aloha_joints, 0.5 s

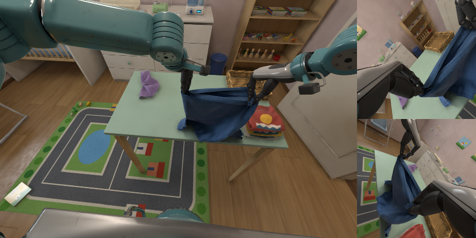R joints 87 61 -72 116 79 -65 17, 484 -208 1065, 0 0 -100, 78 62 0, 0, tips 15 38 126, 21 52 126, 4 54 127. L joints 114 20 -105 103 68 -66 78, 519 17 1066, 0 0 -100, -98 22 0, 0, tips 15 -40 125, 22 -53 126, 5 -51 126. Torso joints 328. Base. Camera 136 7 1377, 61 5 -79, 9 -100 0
[1.994, 0.351, -1.833, 1.798, 1.180, -1.159, 1.368, 0.00, 0.015, -0.040, 0.125, 0.022, -0.053, 0.126, 0.005, -0.051, 0.126, 1.513, 1.066, -1.254, 2.029, 1.385, -1.138, 0.305, 0.00, 0.015, 0.038, 0.126, 0.021, 0.052, 0.126, 0.004, 0.054, 0.127, 0.328, 0.000, 0.000, 0.000]

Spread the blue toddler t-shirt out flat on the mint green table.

[1.992, 0.352, -1.832, 1.797, 1.180, -1.159, 1.366, 0.00, 0.018, -0.061, 0.117, 0.020, -0.040, 0.120, 0.005, -0.043, 0.122, 1.512, 1.064, -1.253, 2.028, 1.385, -1.139, 0.306, 0.00, 0.017, 0.064, 0.116, 0.020, 0.037, 0.120, 0.005, 0.044, 0.122, 0.328, 0.000, 0.000, 0.000]
